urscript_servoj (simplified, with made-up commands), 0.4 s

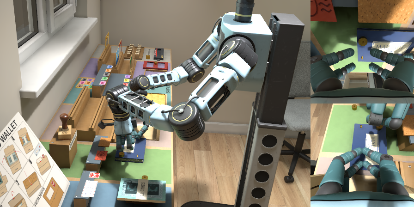R joints 29 9 -51 81 64 -66 32, 409 118 47, -11 70 -71, 99 15 0, 0, tips 18 -6 130, 19 7 130, -19 8 130, -19 -5 130. L joints 38 45 -53 96 63 -96 136, 425 237 48, -18 -2 -98, 11 -99 0, 29, tips 18 22 109, 19 -23 109, -19 -22 109, -19 22 109. Torso joints 711. Base. Camera 207 1393 795, 10 -90 -42, -99 -13 6
right: servoj([0.5056, 0.1498, -0.8986, 1.4192, 1.1214, -1.1595, 0.5661])
right: rq_move(255)
right: set_thumb([0.018, -0.006, 0.130])
right: set_index([0.019, 0.007, 0.130])
right: set_middle([-0.019, 0.008, 0.130])
right: set_ring([-0.019, -0.005, 0.130])
left: servoj([0.6692, 0.7907, -0.9272, 1.6800, 1.1060, -1.6835, 2.3788])
left: rq_move(190)
left: set_thumb([0.018, 0.022, 0.109])
left: set_index([0.019, -0.023, 0.109])
left: set_middle([-0.019, -0.022, 0.109])
left: set_ring([-0.019, 0.022, 0.109])
set_torso([0.711])
set_base([0.000, 0.000, 0.0000])

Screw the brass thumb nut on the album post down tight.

right: servoj([0.5015, 0.1500, -0.9010, 1.4219, 1.1184, -1.1564, 0.5676])
right: set_thumb([0.018, -0.005, 0.129])
right: set_index([0.019, 0.003, 0.129])
right: set_middle([-0.019, 0.005, 0.129])
right: set_ring([-0.019, -0.002, 0.129])
left: servoj([0.6472, 0.7721, -0.9430, 1.6369, 1.0770, -1.6393, 2.3572])
left: set_thumb([0.019, 0.022, 0.109])
left: set_middle([-0.019, -0.023, 0.109])
set_base([0.000, 0.000, 0.0003])
